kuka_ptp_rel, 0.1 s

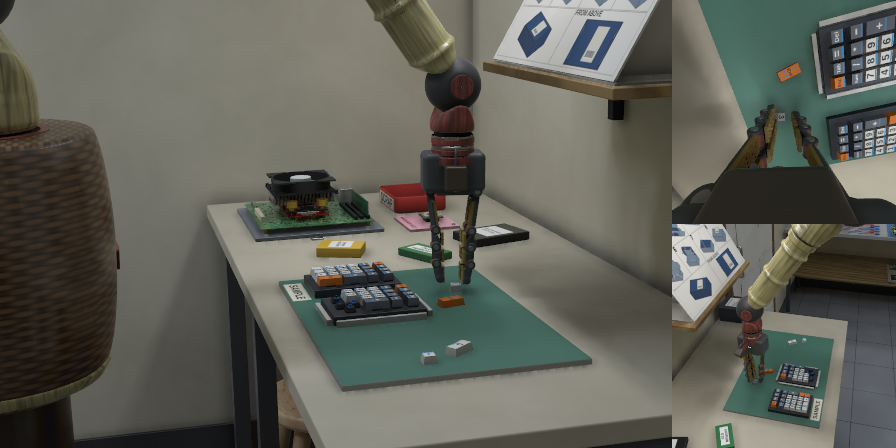R joints 2 49 28 68 0 35 102, 699 -22 45, -1 -1 -100, -97 23 1, 24. Torso joints 373. Base. Camera 131 -1502 483, 25 94 -23, 96 -26 -3

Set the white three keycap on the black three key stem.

PTP_REL {A1 -0.04, A2 0.35, A3 -0.01, A4 -0.26, A5 0.00, A6 -0.08, A7 0.04}
